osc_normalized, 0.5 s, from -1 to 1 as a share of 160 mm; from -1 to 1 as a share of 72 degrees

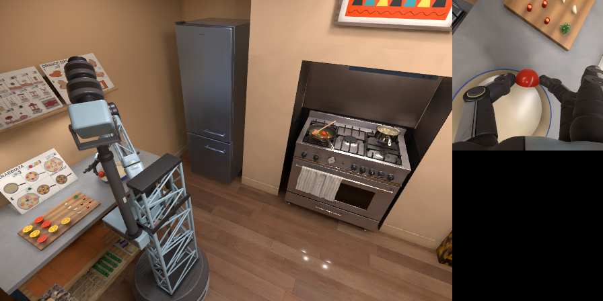R 659 -87 103, -11 49 -87, 86 49 17, 45, tips 0 -36 176, 30 114 166, 0 32 178, -30 114 166. Base. Camera -881 619 1288, 41 -71 -57, -87 -50 0

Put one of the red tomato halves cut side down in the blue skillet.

[-0.011, -0.114, -0.035, 0.003, -0.005, 0.004, 0.61, 0.000, 0.000, 0.000, 0.000, 0.000, 0.000, 0.000, 0.000, 0.000, 0.000, 0.000, 0.000, 0.000, 0.000, 0.000]
